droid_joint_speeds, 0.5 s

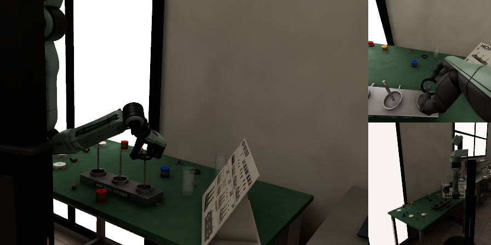R joints 82 -7 125 42 -100 -23, 289 -287 175, 24 33 -91, 80 -59 0, 29, tips 22 23 130, 22 89 132, 8 52 85, -13 49 75. Torso joints 766. Base. Camera -1078 -795 660, 94 25 -23, 27 -96 5

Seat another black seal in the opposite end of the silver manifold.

[0.00, -0.08, -0.30, -0.02, 0.29, -0.25, 0.76, 0.000, 0.000, 0.000, 0.000, 0.000, 0.000, 0.000, 0.000, 0.000, 0.000, 0.000, 0.000, 0.000, 0.000, 0.000, 0.000]
